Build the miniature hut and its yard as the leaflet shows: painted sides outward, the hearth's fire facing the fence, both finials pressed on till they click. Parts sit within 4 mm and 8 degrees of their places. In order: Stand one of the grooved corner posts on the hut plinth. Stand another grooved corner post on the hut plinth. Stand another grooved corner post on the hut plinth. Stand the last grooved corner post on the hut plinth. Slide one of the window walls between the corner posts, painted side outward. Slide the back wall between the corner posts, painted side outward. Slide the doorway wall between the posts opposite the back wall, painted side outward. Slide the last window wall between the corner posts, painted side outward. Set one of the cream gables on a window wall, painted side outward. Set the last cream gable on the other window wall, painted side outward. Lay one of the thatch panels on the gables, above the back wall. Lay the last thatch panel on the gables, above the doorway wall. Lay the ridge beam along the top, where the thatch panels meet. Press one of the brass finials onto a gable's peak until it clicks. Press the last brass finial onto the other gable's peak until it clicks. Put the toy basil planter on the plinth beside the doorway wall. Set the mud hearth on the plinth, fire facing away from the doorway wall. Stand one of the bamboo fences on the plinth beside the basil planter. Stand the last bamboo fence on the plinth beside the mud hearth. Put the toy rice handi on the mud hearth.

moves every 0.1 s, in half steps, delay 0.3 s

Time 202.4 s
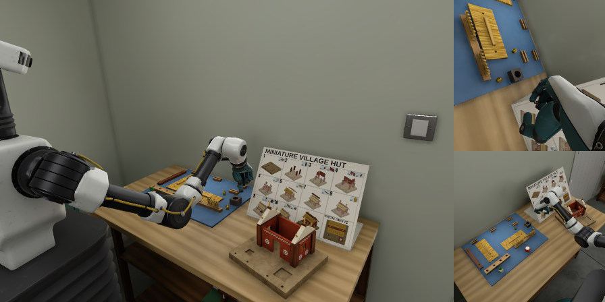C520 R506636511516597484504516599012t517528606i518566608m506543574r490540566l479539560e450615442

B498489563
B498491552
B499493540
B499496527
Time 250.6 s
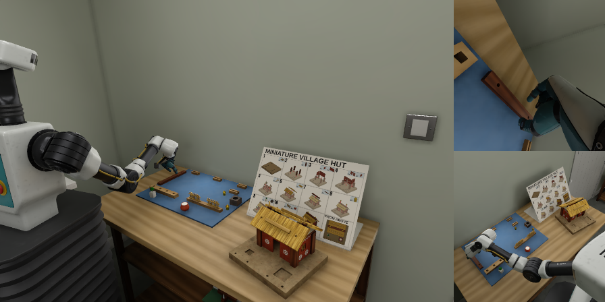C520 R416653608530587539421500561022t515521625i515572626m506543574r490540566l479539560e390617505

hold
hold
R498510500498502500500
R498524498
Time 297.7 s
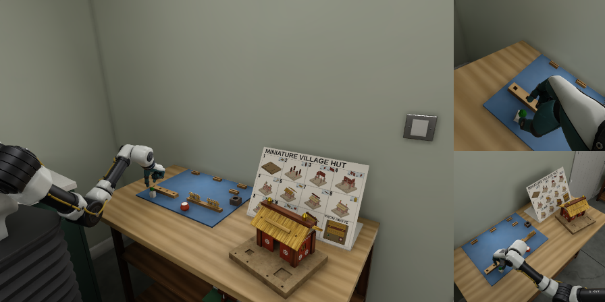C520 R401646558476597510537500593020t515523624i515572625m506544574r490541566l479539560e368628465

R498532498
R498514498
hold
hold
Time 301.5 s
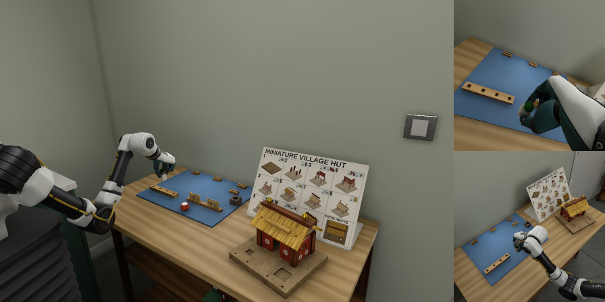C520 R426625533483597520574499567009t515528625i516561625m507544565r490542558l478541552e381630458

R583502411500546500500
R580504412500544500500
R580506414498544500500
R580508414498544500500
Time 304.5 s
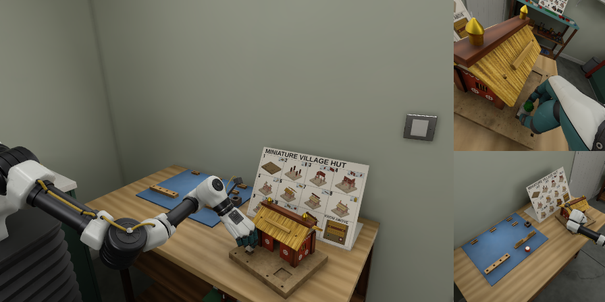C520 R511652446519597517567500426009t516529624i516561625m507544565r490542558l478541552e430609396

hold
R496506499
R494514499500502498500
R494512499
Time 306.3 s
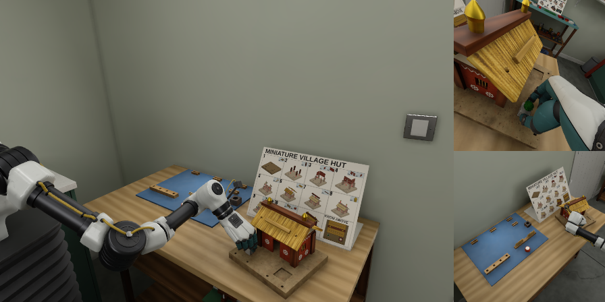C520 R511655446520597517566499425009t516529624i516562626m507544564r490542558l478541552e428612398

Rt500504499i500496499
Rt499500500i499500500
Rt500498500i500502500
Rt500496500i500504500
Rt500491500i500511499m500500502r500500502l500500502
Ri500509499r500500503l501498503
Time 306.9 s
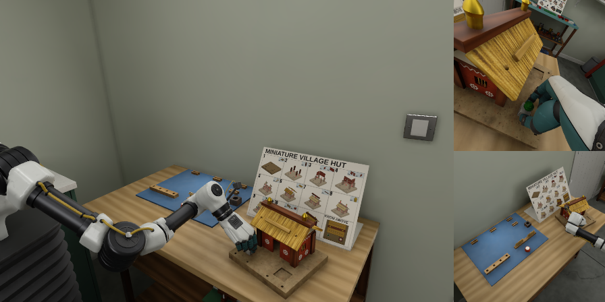C520 R511656446521596517566499425010t516528624i515562626m507544564r490542558l478541552e428613397

Rt500498500i500506499m500499507r500499504l501497503
Ri500501500m500499507r500500504l501498503
Rt500502500m500500506l500499503
Rm500500503r500500502
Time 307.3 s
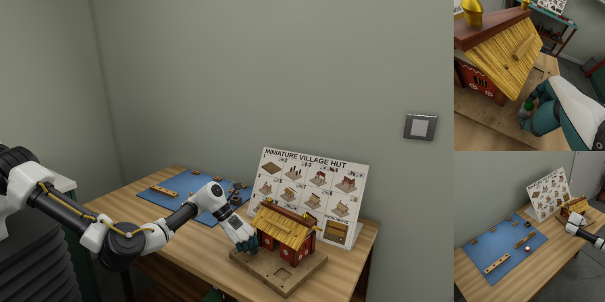C520 R511657446520597516566499425022t515521624i515571625m507544566r490542559l478541553e428613397

Rr500500502l500500502
hold
Rm500500501r500500502l501500502
R498494500t499494500i499506500r500499501
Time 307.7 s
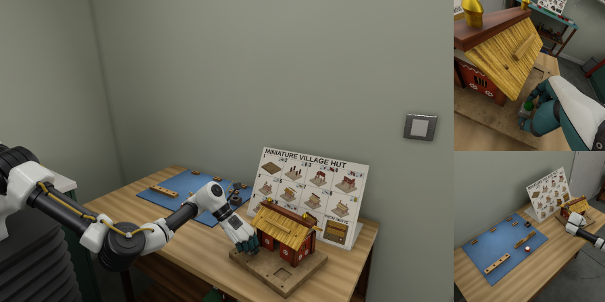C520 R511656446520597516566499425021t516522624i515572625m507543573r490541564l478538558e428613397

R498480500t499491500i499508500l500501501
R498462502i500507500r500499501
R498436502
R497418504498500500500
R495410517494494501500
R491414539490484500500
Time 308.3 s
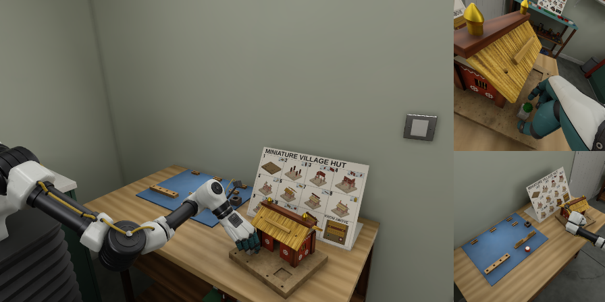C520 R511653446520596516566499425031t515515624i515579625m507543574r490541565l478539559e429611397

R487428565482472501500
R483444584474464499500
R480462602466456498500
R478476612462450497500
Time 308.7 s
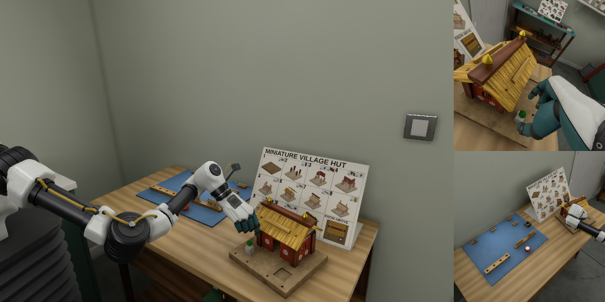C520 R510638449520597514569496428033t514513624i515580626m507543574r490540566l478539560e432606398

R474490615460444497500
R472500613458442497500
R471510609456440496500
R472516605456440496500
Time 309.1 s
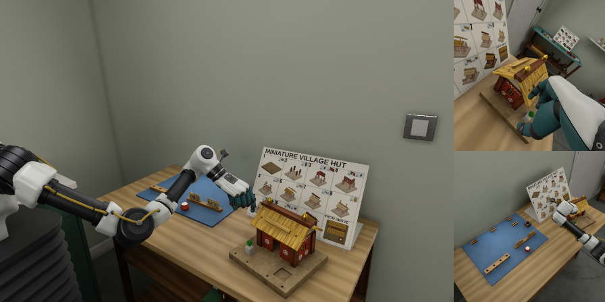C520 R507629468518598499587484453034t514513624i515580626m507543574r490540566l478539560e426615423

R471524598456438496500
R472528593456438498500
R471534586456440498500
R470536580458440497500
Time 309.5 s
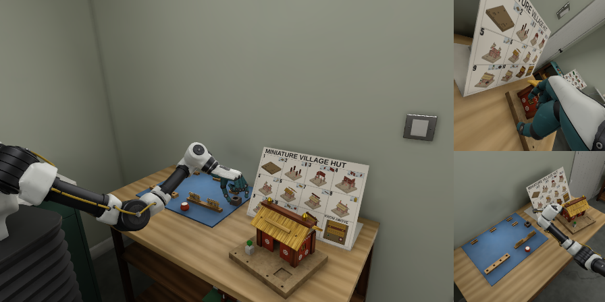C520 R502631489524595478597475497034t514513624i515580626m507543574r490540566l478539560e417618443

R469540572458440497500
R469542562460442497500
R473540550464450498500
R477536539470456497500
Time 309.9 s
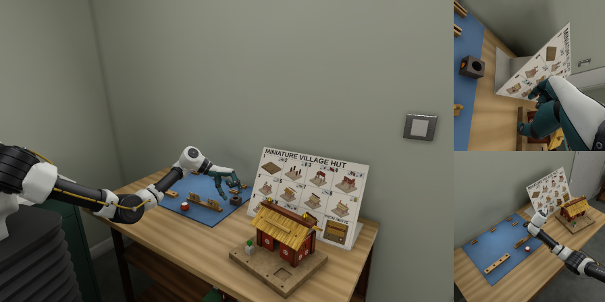C520 R498637506537585463588481544034t514513624i515580626m507543574r490540566l478539560e409619454

R484526524478468498500
R488520512486480500500
R493508503494490499500
hold
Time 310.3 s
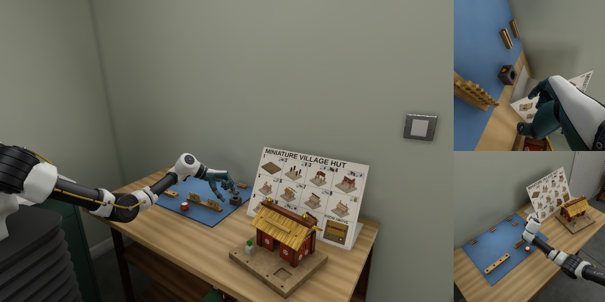C520 R493645517553574458566495575034t514513624i515580626m507543574r490540566l478539560e403620457

hold
hold
hold
hold
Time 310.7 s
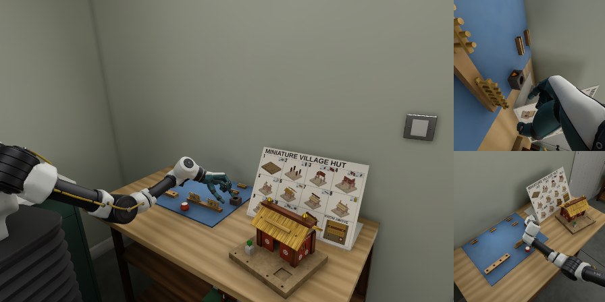C520 R492648519558570459558500581034t514513624i515580626m507543574r490540566l478539560e402621457

B507499501
B517497502
B527495502
B532493503
R501502506 B531494503
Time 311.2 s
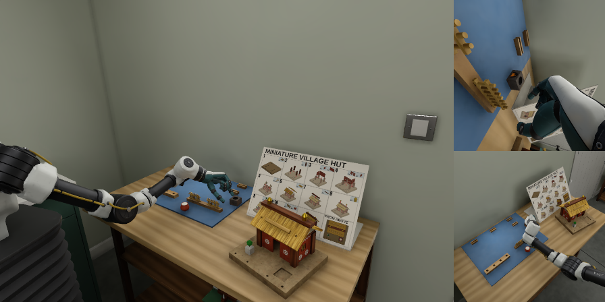C520 R493647520558571459558499581034t514513624i515580626m507543574r490540566l478539560e403621458

B525495503
B514497501
hold
hold
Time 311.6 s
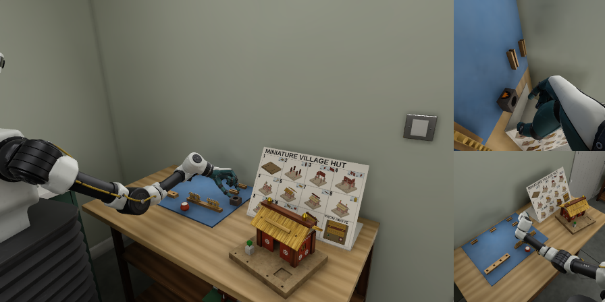C520 R500649534558571459558500582034t514513624i515580626m507543574r490540566l478539560e409621469

hold
hold
hold
hold
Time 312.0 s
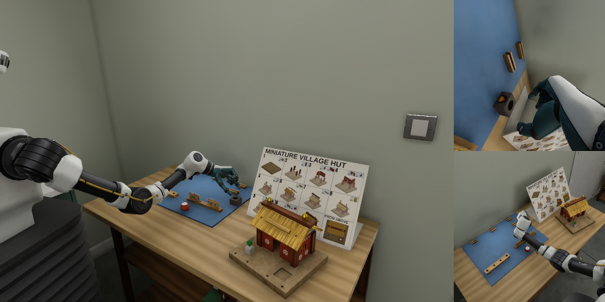C520 R500647535558571460558499582034t514513624i515580626m507543574r490540566l478539560e411622472

hold
hold
R497502495
R499510496
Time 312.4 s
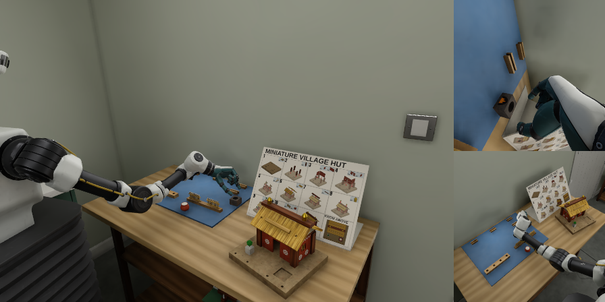C520 R500648536558571459558500582034t514513624i515580626m507543574r490540566l478539560e411621473

R498516498
R498514498500500500500
R496508499
hold
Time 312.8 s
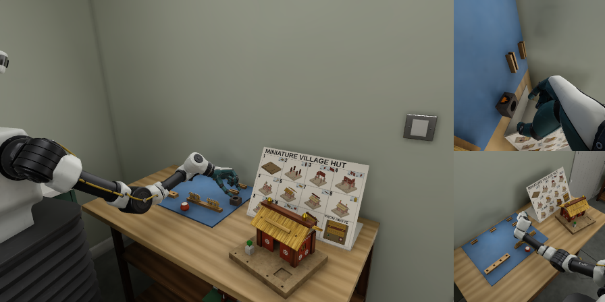C520 R500650535558571459558500582034t514513624i515580626m507543574r490540566l478539560e411621472

hold
hold
R498512500
R498528500500498500500
R496534499
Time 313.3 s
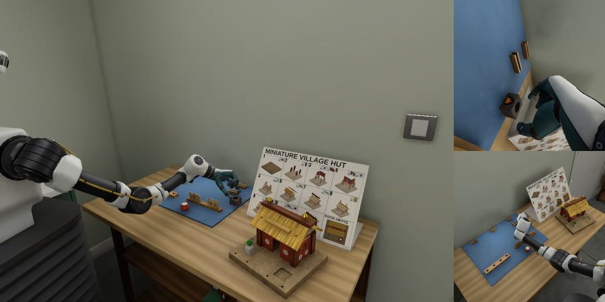C520 R500652535558571459558500582034t514513624i515580626m507543574r490540566l478539560e411622472

R496526499
R496514499
hold
hold
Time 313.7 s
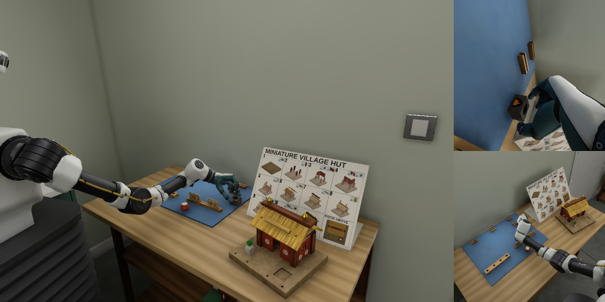C520 R500657535558571460557500582034t514513624i515580626m507543574r490540566l478539560e410622472

hold
Rt501506500i500495500
hold
Ri500495500
Rt500504500i500495500
Rt500504500i500495500
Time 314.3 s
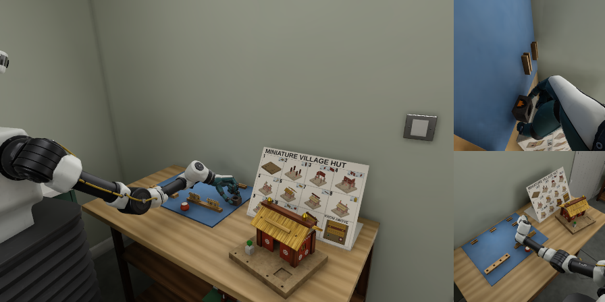C520 R500659535558571460557500582032t515514624i515579626m507543574r490540566l478539560e410622472

Rt500504500i500495500
Rt500501500i500498500
Rt500505499i500494499m500500499r500500499l501500499
Rt500508498i501491498m500500497r500500497l501500497
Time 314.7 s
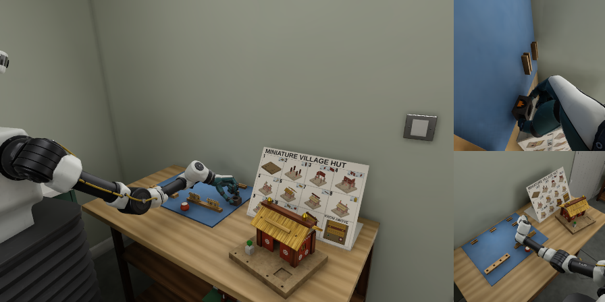C520 R500659535558571460557500582023t515520625i515573626m507543574r490540566l478539560e410622472

hold
Rt500510498i501490498m500500497r500500497
Rm500500497r500500497l501500498
Rm500500497l501500498
Rm500500497r500500497l500500498
Rm500500497r500500497l500500498
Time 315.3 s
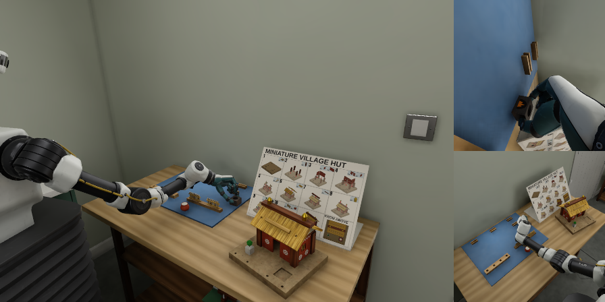C520 R500659535558571460557500582022t515521624i515571625m507543571r490540563l479539557e410622472

R498492498
R499480496500498500500m500500497r500501497l500501498
R499466492500492500500
R503448480500478500500
R506434465500464500500m500501498r500501499l500501499
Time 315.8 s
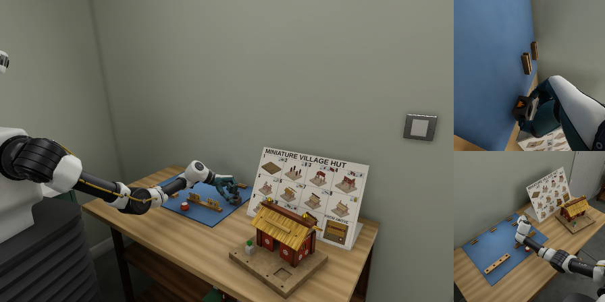C520 R500659535558571460557500582022t515521624i515571625m507543566r490540559l479540554e410622472

R510422453500452500500
R509420449500446500500
R511420451500442500500m500501499r500501499l500501499
R510424453500442502500
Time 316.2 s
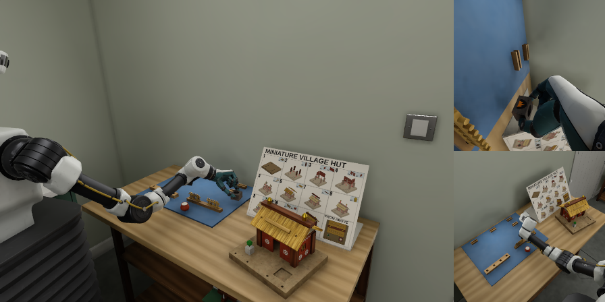C520 R502649531564571471542500591022t515521624i515571625m507544564r490541557l478541552e413626464

R510428455500446502500
R510432457500450502500
R509436459500452502500
R509440459500454502500
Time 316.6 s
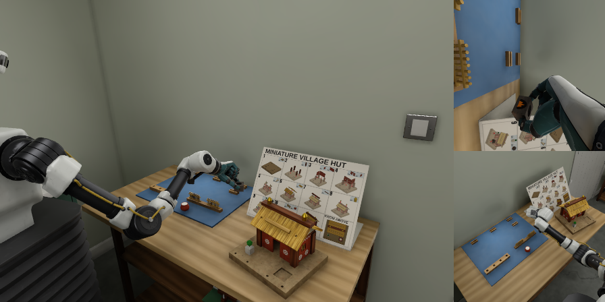C520 R504634523571571497504500600022t515521624i515571625m507545563r490542556l478542551e426625441

R510446463500458502500
R510450465500462502500
R509454469502466502500
R509456471502468502500
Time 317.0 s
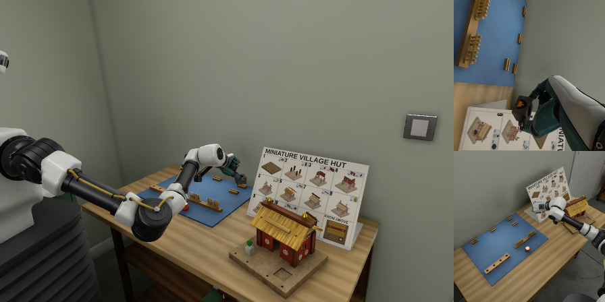C520 R506623516568571519472501596022t515521624i515571625m507545562r490542556l478542551e441608419

R511456471500470500500
R511456471500470500500
R512452468500468500500
R512448466500462502500
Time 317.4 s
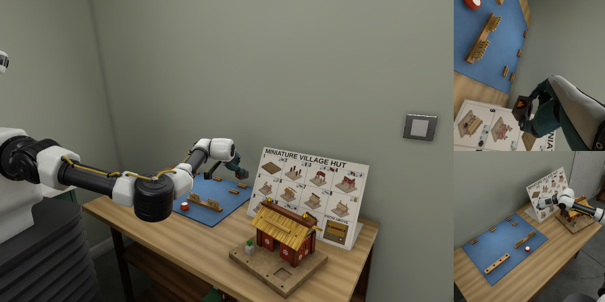C520 R508615511561571535450500586022t515521624i515571625m507545562r490542556l478542551e449583407

R510446463500460502500
R506452467502460502500
R505462472500468500500
R501474480500476502500
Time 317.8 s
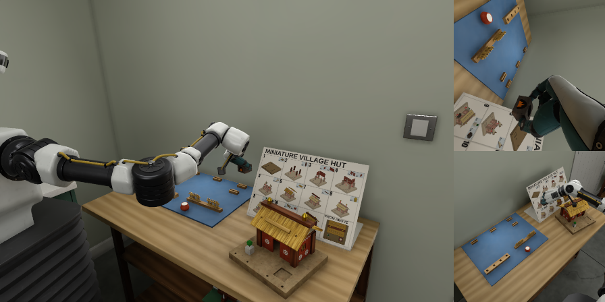C520 R510606505551571548431501572022t515521624i515571625m507545562r490542556l478542551e451573406

R498488489498486502500
hold
hold
hold
